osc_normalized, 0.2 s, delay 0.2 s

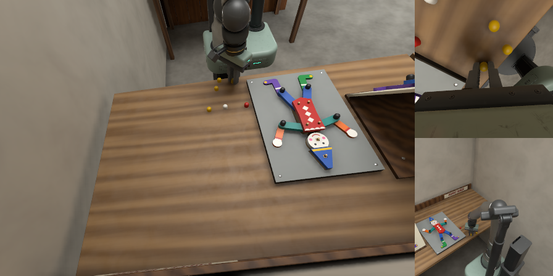R 318 -24 15, 0 0 -100, -78 -63 0, 15. Camera 853 -127 517, -51 -3 -86, 10 99 -9

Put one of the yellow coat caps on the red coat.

[0.069, 0.055, 0.165, 0.000, 0.000, 0.000, 1.00]
